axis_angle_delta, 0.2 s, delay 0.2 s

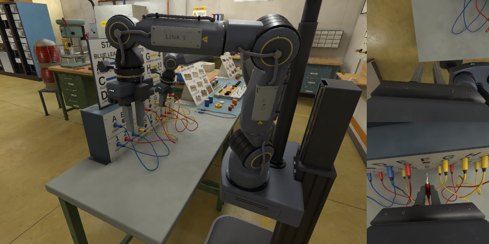R 537 -26 189, 27 -1 -96, -1 -100 0, 13. L 341 420 309, 0 0 -100, -15 -99 0, 26. Base. Camera 19 797 544, 39 -81 -43, -90 -44 1

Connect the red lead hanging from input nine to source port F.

right position: 1.5 -0.1 -1.5; rotation: 0.32 -0.41 0.86 0.7; gripper: 0.0
left position: 0.0 0.0 0.0
base: 0.0 0.0 0.0
